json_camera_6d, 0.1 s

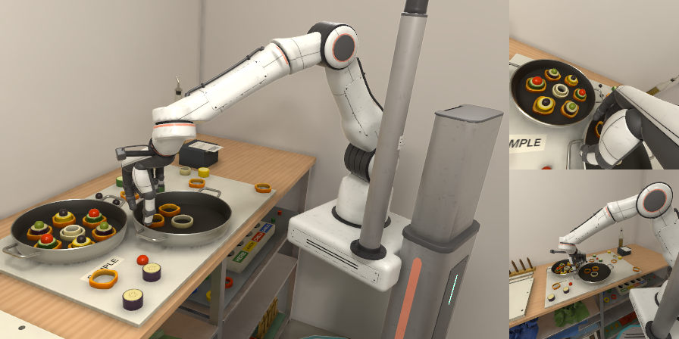R -287 102 1082, -8 93 36, -61 -33 72, 41, tips 21 23 177, 21 109 178, 9 61 105, -14 57 94, -30 55 84. Base. Camera 599, 8 -93 -35
{"arm": {"position": [-0.287, 0.102, 1.082], "rotation": [-0.785, 0.165, -0.598, -0.615, -0.333, 0.715], "gripper": 0.041, "thumb": [0.021, 0.023, 0.177], "index": [0.021, 0.109, 0.178], "middle": [0.009, 0.061, 0.105], "ring": [-0.014, 0.057, 0.094], "little": [-0.030, 0.055, 0.084]}, "base": [0.000, 0.000, 0.000]}

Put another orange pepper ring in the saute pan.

{"arm": {"position": [-0.297, 0.116, 1.037], "rotation": [-0.684, 0.204, -0.700, -0.724, -0.305, 0.619], "gripper": 0.041, "thumb": [0.021, 0.023, 0.177], "index": [0.021, 0.109, 0.178], "middle": [0.009, 0.061, 0.105], "ring": [-0.014, 0.057, 0.093], "little": [-0.030, 0.055, 0.084]}, "base": [0.000, 0.000, 0.000]}
